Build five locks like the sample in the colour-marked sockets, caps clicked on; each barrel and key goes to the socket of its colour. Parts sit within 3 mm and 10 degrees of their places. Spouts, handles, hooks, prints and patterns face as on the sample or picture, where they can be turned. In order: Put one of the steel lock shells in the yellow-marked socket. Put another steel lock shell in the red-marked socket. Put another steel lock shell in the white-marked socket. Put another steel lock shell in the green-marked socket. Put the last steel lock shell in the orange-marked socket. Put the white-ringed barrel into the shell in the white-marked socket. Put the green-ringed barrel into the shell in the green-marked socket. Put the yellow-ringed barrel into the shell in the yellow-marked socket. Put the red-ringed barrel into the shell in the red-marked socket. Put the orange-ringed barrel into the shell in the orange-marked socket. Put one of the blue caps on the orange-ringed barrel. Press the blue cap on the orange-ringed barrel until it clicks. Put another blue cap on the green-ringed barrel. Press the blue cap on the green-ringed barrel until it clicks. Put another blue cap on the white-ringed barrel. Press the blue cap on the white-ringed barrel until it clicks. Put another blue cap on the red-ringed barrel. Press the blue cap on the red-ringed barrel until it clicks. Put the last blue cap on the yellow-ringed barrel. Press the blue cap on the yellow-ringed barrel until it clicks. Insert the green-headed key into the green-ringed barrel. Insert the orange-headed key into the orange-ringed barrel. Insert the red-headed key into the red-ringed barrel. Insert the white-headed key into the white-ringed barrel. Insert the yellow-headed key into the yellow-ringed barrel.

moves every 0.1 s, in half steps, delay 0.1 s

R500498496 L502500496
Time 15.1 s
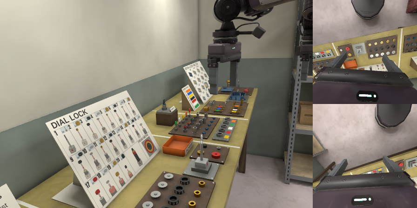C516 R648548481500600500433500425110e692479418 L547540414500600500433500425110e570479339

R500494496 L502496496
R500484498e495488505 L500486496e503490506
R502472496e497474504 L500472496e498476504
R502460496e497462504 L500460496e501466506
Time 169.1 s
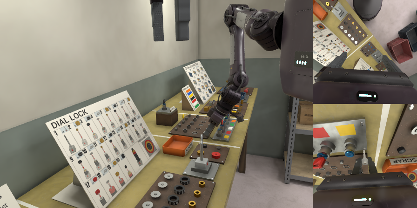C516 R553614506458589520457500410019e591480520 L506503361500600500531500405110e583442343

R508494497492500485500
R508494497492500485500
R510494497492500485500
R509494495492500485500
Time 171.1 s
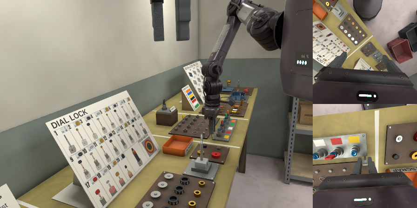C516 R559612503500600500457500410018e592476519 L506503361500600500531500405110e583442343

R504502498500500500491
R504502498500500500491
hold
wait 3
R504476500
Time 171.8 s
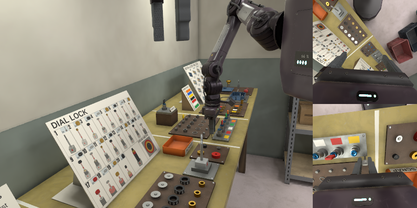C516 R559612503500600501457500410018e592476519 L506503361500600500531500405110e583442343

R502450500500498502500
R502432500500500504500
R504428503503500506500
R519442522503500508500
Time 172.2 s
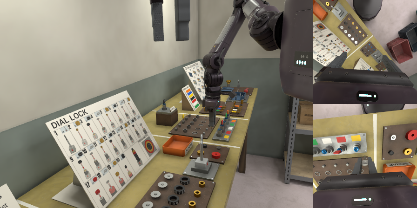C516 R559599503498600501457500410018e601466514 L506503361500600500531500405110e583442343

R535464542503500508500
R551484558503500508500e549472472
R558494567505500509500
R561498569505500509500e520478479
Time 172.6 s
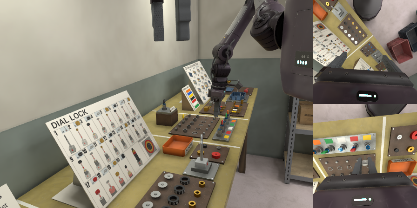C516 R569594516491600504457500410018e613459507 L506503361500600500531500405110e583442343

R560500565505500507500e484472486
R554504560505500507500e465480494
R544508551505500507500e460492503
R528516531e459506513
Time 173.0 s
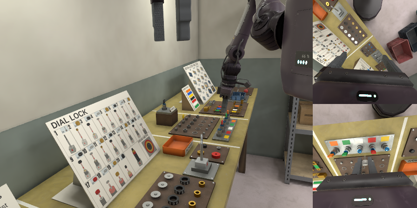C516 R580595529486599507457500410018e607455505 L506503361500600500531500405110e583442343

R513520510e464514518
R506514501500500502500e477512513
R504504498
hold
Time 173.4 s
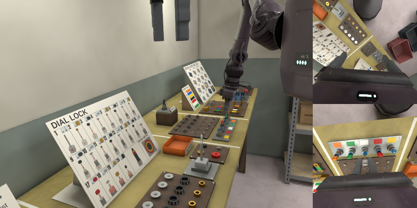C516 R582598531484599507457500410018e602456508 L506503361500600500531500405110e583442343

hold
R502506498500500498500
R500512498
R500514500500500498500
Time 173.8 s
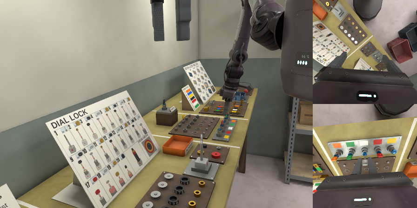C516 R581600531485599507457500410018e601458508 L506503361500600500531500405110e583442343

R502510500
R504508498
R504510498
R504510498498500498500
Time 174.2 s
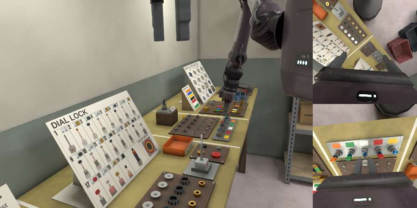C516 R581601531485599508457501410018e601459509 L506503361500600500531500405110e583442343

hold
hold
hold
R504504498
R504498498
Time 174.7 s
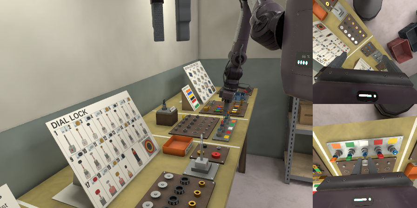C516 R581601531486599507457500410018e601459509 L506503361500600500531500405110e583442344

R504492498
R504488498
R503488496
hold
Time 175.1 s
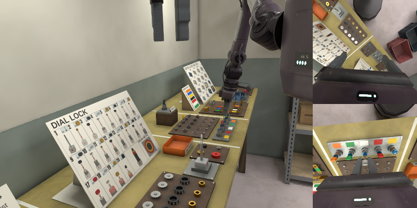C516 R581599531486599507457500410018e601457508 L506503361500600500531500405110e583442343

hold
hold
hold
R502500500
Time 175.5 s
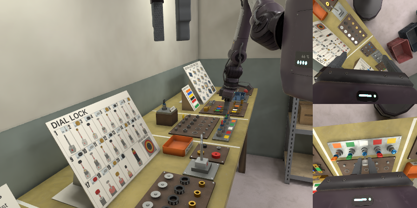C516 R581599531486599507457500410018e601457508 L506503361500600500531500405110e583442343

R504502500
R506504499
R504504498500500502500
hold
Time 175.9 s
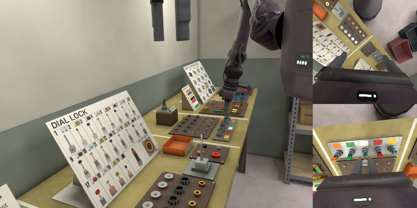C516 R582600531486599507457500410018e601458509 L506503361500600500531500405110e583442343

hold
hold
R504502500
R504504500
R502506500
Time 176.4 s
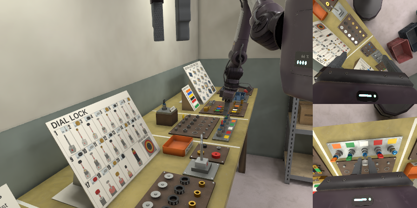C516 R582601531486599507457500410018e601458509 L506503361500600500531500405110e583442343

R502506500
R502504498
hold
hold
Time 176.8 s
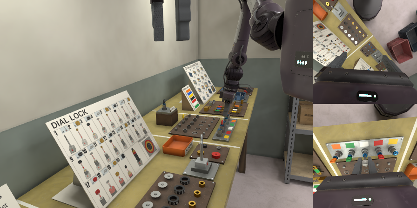C516 R582602531486599507457500410018e601459510 L506503361500600500531500405110e583442343

hold
R502510500
R502520500
R502526500
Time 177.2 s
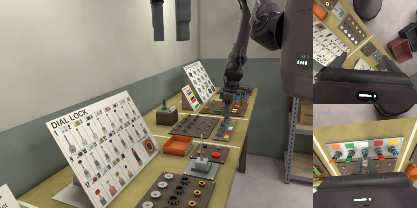C516 R582603531486599507457500410018e600461511 L506503361500600500531500405110e583442343

R502528498
R504524500
R502518500
R502512500
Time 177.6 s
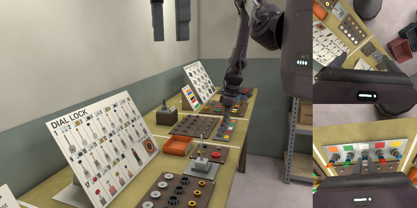C516 R582608531485599507457500410018e599465513 L506503361500600500531500405110e583442344

hold
hold
hold
R502504498
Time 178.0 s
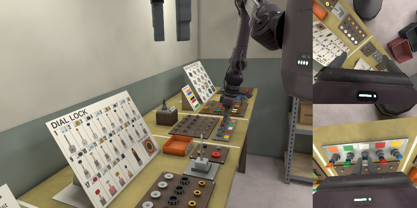C516 R582608531485599507457500410018e599465513 L506503361500600500531500405110e583442344

R502500498500500498518
hold
hold
hold
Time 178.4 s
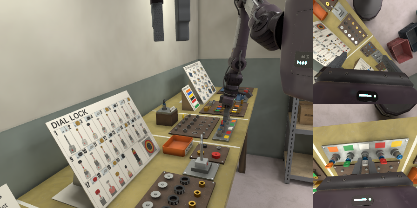C516 R582608531486599507457500410030e599464513 L506503361500600500531500405110e583442344

hold
hold
R502494500
R502480500
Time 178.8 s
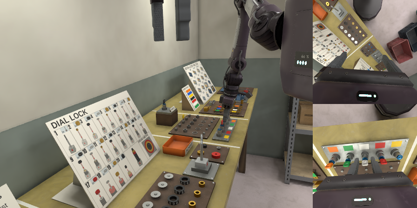C516 R582608531486599507457500410036e599464513 L506503361500600500531500405110e583442343

R500464500
R489462507500500498500
R467470514498500496500
R443482529497500494500
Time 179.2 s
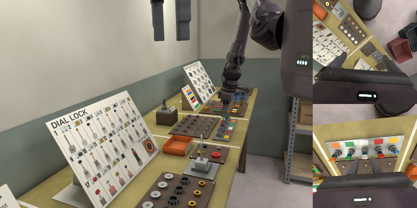C516 R578600533488599506457500410036e600459510 L507503361500600500531500405110e583442343

R422492540497500494500
R416498542497500494500
R416498542497500494500
R416498540497500494500
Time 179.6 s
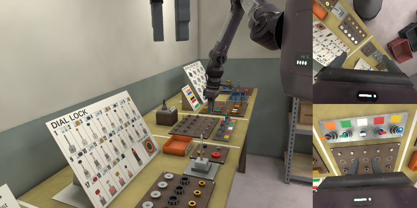C516 R560600542493600504457500410036e593463513 L506503361500600500531500405110e583442343

R416498540497500494500
R418498540497500494500
R418500540497500494500
R428504537497500494500
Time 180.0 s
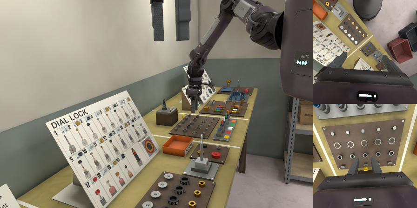C516 R540600551497600501457500410036e583473516 L506503361500600500531500405110e583442343

R443508529
R464512518500500498500
R483512508
hold
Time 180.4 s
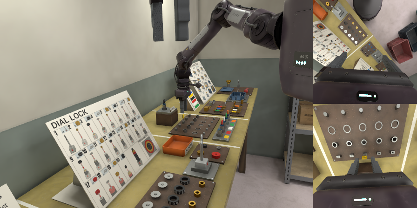C516 R531603555500600500457500410036e576481518 L506503361500600500531500405110e583442343

R502498500
R502498500
hold
R502500498
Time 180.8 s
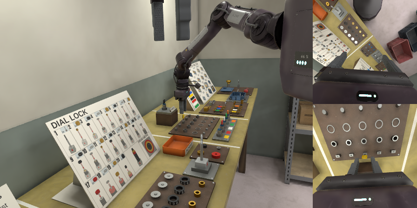C516 R531603555500600500457500410036e576482518 L506503361500600500531500405110e583442343

R502510498
R504522498
R504526500
R502524498
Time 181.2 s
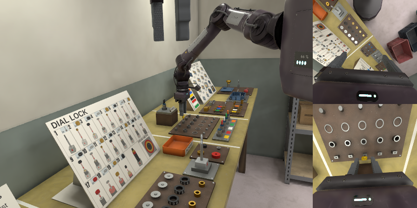C516 R530607555500600500457500410036e575485518 L506503361500600500531500405110e583442343

R504516500
R504510498
hold
hold
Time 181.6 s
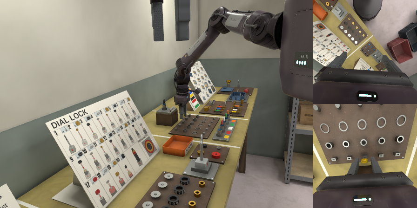C516 R531610555500600500457500410036e574487519 L506503361500600500531500405110e583442343

R502496500500500500464
hold
hold
hold
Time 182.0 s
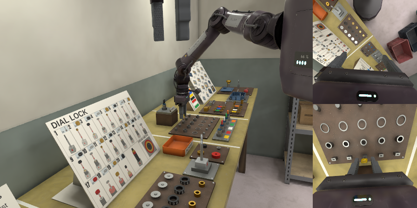C516 R530610555500600500457500410028e574487519 L506503361500600500531500405110e583442343

R504498498
hold
R504494498
R504474498
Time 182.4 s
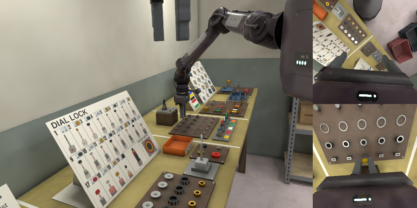C516 R530610555500600500457500410018e574486519 L506503361500600500531500405110e583442343

R505450495
R516438482
R530438462
R545456440
